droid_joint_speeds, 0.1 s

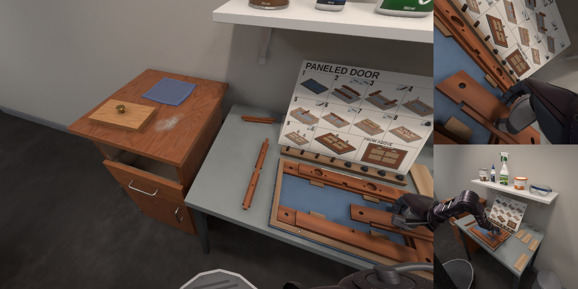R joints 24 126 -83 132 7 -36 111, 206 -512 48, -11 -20 -97, 82 -57 2, 25, tips 13 16 104, 20 53 106, 5 54 105, -8 34 50, -18 33 45. Torso joints 595. Base. Camera 127 -16 515, 66 -12 -74, -17 -98 0

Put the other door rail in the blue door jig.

[-0.06, 0.17, 0.12, 0.07, 0.12, 0.09, -0.04, 0.87, 0.000, 0.000, 0.000, 0.000, 0.000, 0.000, 0.000, 0.000, 0.000, 0.000, 0.000, 0.000, 0.000, 0.000, 0.000, 0.000, 0.000, 0.000, 0.00]
